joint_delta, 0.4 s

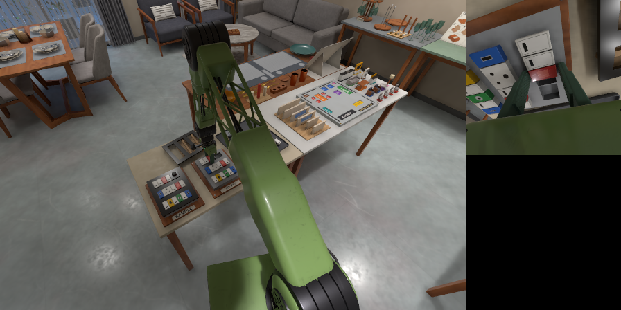R joints -13 63 105 -2 12 81, 822 168 41, 1 -1 -100, 92 39 0, 53. Torso joints 868. Head -11 49. Camera 17 181 987, 65 -12 -75, -18 -98 0

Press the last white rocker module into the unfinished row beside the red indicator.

R534471510507520457507 E500500
